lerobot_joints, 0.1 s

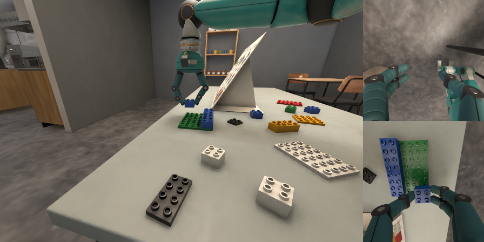R joints 103 70 -64 91 90 -92 -8, 575 -253 58, 0 0 -100, 59 81 -1, 27, tips 0 -24 145, 12 20 146, -12 20 146. L joints 136 125 -83 132 -67 100 -52, 331 391 195, 0 0 -100, 0 -100 0, 60, tips 0 39 145, 12 -38 147, -12 -38 147. Torso joints 310. Base. Camera 171 -39 152, 85 -39 -35, -42 -91 0
{"right_j1.pos": 103.5, "right_j2.pos": 69.5, "right_j3.pos": -64.3, "right_j4.pos": 91.4, "right_j5.pos": 89.9, "right_j6.pos": -91.6, "right_j7.pos": -7.9, "right_grip.pos": 22, "right_thumb_x.pos": 0.0, "right_thumb_y.pos": -24.2, "right_thumb_z.pos": 144.8, "right_index_x.pos": 11.5, "right_index_y.pos": 20.3, "right_index_z.pos": 146.3, "right_middle_x.pos": -11.5, "right_middle_y.pos": 20.0, "right_middle_z.pos": 145.8, "left_j1.pos": 136.1, "left_j2.pos": 124.6, "left_j3.pos": -82.9, "left_j4.pos": 131.6, "left_j5.pos": -66.5, "left_j6.pos": 100.2, "left_j7.pos": -52.1, "left_grip.pos": 48, "left_thumb_x.pos": 0.0, "left_thumb_y.pos": 39.3, "left_thumb_z.pos": 145.3, "left_index_x.pos": 11.5, "left_index_y.pos": -38.2, "left_index_z.pos": 146.6, "left_middle_x.pos": -11.5, "left_middle_y.pos": -38.2, "left_middle_z.pos": 146.6, "t1.pos": 310.5, "forward.pos": 0.0, "left.pos": 0.0, "turn_left.pos": 0.0}

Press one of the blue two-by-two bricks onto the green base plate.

{"right_j1.pos": 103.4, "right_j2.pos": 69.7, "right_j3.pos": -64.3, "right_j4.pos": 91.8, "right_j5.pos": 89.6, "right_j6.pos": -91.4, "right_j7.pos": -7.6, "right_grip.pos": 10, "right_thumb_x.pos": 0.0, "right_thumb_y.pos": -15.4, "right_thumb_z.pos": 142.3, "right_index_x.pos": 11.5, "right_index_y.pos": 13.3, "right_index_z.pos": 144.3, "right_middle_x.pos": -11.5, "right_middle_y.pos": 13.1, "right_middle_z.pos": 143.8, "left_j1.pos": 136.1, "left_j2.pos": 124.7, "left_j3.pos": -82.9, "left_j4.pos": 131.6, "left_j5.pos": -66.5, "left_j6.pos": 100.2, "left_j7.pos": -52.1, "left_grip.pos": 48, "left_thumb_x.pos": 0.0, "left_thumb_y.pos": 39.1, "left_thumb_z.pos": 145.4, "left_index_x.pos": 11.5, "left_index_y.pos": -38.9, "left_index_z.pos": 146.5, "left_middle_x.pos": -11.5, "left_middle_y.pos": -38.9, "left_middle_z.pos": 146.5, "t1.pos": 310.5, "forward.pos": 0.1, "left.pos": 0.1, "turn_left.pos": 0.0}
